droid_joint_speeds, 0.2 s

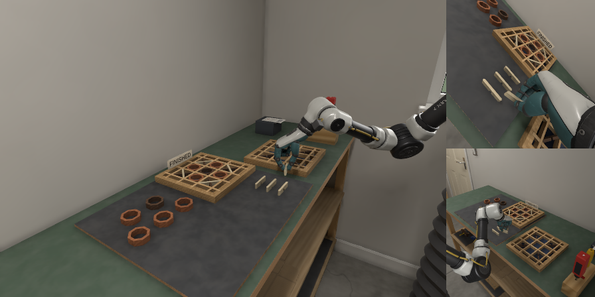R joints 9 32 109 20 -82 30, 474 -391 70, -1 7 -100, 94 -35 -3, 2, tips 15 40 124, 21 57 124, 3 56 126, -10 40 66, -21 39 59. Torso joints 396. Base. Camera 776 415 469, -9 -93 -36, -99 11 -2

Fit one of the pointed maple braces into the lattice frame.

[-0.03, 0.50, -0.20, 0.72, 0.30, -0.25, 1.00, 0.000, 0.000, 0.000, 0.000, 0.000, 0.000, 0.000, 0.000, 0.000, 0.000, 0.000, 0.000, 0.000, 0.000, 0.000, 0.000, 0.000, 0.000, 0.00]
